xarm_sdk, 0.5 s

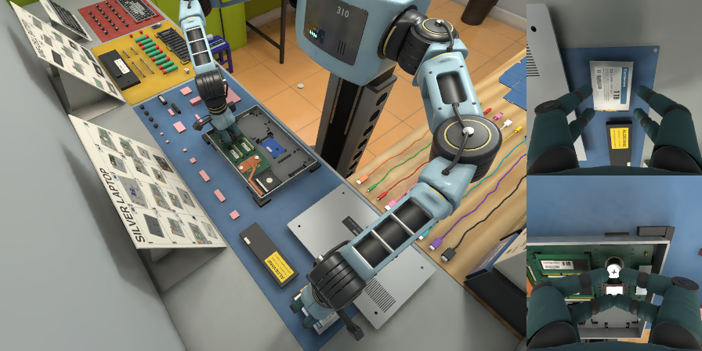R 418 -109 28, -10 1 -99, -3 -100 -1, 9, tips 19 -13 108, 19 13 109, -19 7 108, -19 -7 108. L 554 450 60, 0 0 -100, 100 -6 0, 57, tips 18 36 131, 19 -36 131, -19 -36 131, -19 36 131. Base. Camera 703 467 750, -33 -44 -84, -78 62 -2
right.set_servo_cartesian([417.7, -109.2, 28.4, -179.7, 5.8, -1.9])
right.set_gripper_position(72)
right.move_thumb(18.6, -13.0, 108.4)
right.move_index(18.6, 12.7, 108.8)
right.move_middle(-18.6, 6.5, 107.9)
right.move_ring(-18.6, -6.6, 107.8)
left.set_servo_cartesian([554.5, 450.3, 59.7, 179.7, 0.2, 86.4])
left.set_gripper_position(432)
left.move_thumb(18.4, 36.5, 131.2)
left.move_index(18.6, -36.5, 131.0)
left.move_middle(-18.6, -36.5, 130.9)
left.move_ring(-18.6, 36.3, 131.0)
base.move(0.0, 0.0, 0.0)

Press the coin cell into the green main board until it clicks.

right.set_servo_cartesian([417.6, -109.4, 26.7, -179.7, 5.7, -1.7])
right.set_gripper_position(0)
right.move_thumb(18.5, -12.0, 108.4)
right.move_index(18.6, 9.2, 106.3)
right.move_middle(-18.6, 5.1, 107.1)
right.move_ring(-18.6, -4.8, 106.8)
left.set_servo_cartesian([552.9, 448.0, 64.5, 179.7, 0.2, 86.4])
left.set_gripper_position(434)
left.move_thumb(18.4, 36.4, 131.2)
left.move_index(18.6, -36.8, 131.0)
left.move_middle(-18.6, -36.0, 130.9)
left.move_ring(-18.6, 36.6, 131.0)
